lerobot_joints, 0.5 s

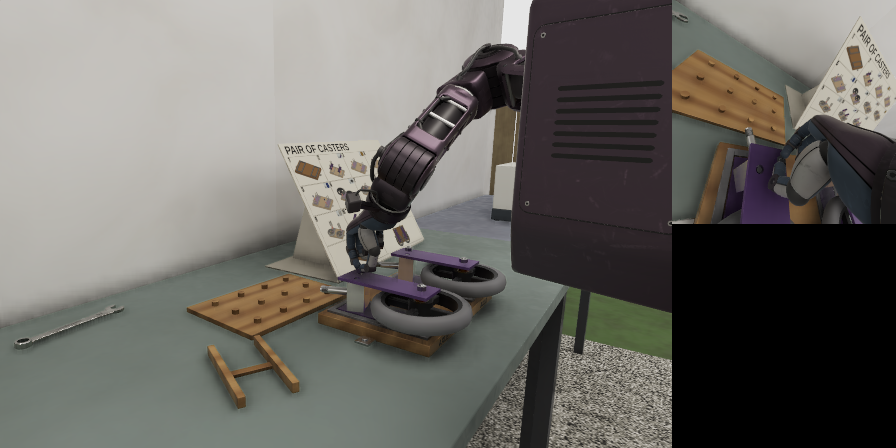R joints 104 25 -124 128 49 -81 128, 436 -57 77, 0 0 -100, 97 -26 0, 3, tips 16 27 90, 15 48 92, 5 38 53, -9 36 47, -18 35 43. Torso joints 642. Base. Camera -88 435 307, 75 -63 -21, -64 -77 1
{"j1.pos": 104.2, "j2.pos": 24.6, "j3.pos": -124.2, "j4.pos": 128.5, "j5.pos": 49.3, "j6.pos": -80.7, "j7.pos": 128.5, "grip.pos": 4, "thumb_x.pos": 15.9, "thumb_y.pos": 26.9, "thumb_z.pos": 90.2, "index_x.pos": 15.2, "index_y.pos": 47.8, "index_z.pos": 92.3, "middle_x.pos": 5.2, "middle_y.pos": 37.7, "middle_z.pos": 53.1, "ring_x.pos": -8.6, "ring_y.pos": 35.6, "ring_z.pos": 46.8, "little_x.pos": -18.2, "little_y.pos": 35.2, "little_z.pos": 43.0, "t1.pos": 641.8, "forward.pos": 0.0, "left.pos": 0.0, "turn_left.pos": 0.0}

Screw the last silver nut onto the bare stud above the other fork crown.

{"j1.pos": 108.6, "j2.pos": 28.4, "j3.pos": -130.0, "j4.pos": 130.7, "j5.pos": 42.0, "j6.pos": -67.3, "j7.pos": 116.2, "grip.pos": 15, "thumb_x.pos": 15.4, "thumb_y.pos": 21.9, "thumb_z.pos": 90.5, "index_x.pos": 14.1, "index_y.pos": 56.8, "index_z.pos": 91.9, "middle_x.pos": 5.2, "middle_y.pos": 37.2, "middle_z.pos": 55.1, "ring_x.pos": -8.6, "ring_y.pos": 34.7, "ring_z.pos": 47.7, "little_x.pos": -17.8, "little_y.pos": 34.7, "little_z.pos": 43.5, "t1.pos": 640.5, "forward.pos": 0.0, "left.pos": -0.1, "turn_left.pos": 0.0}
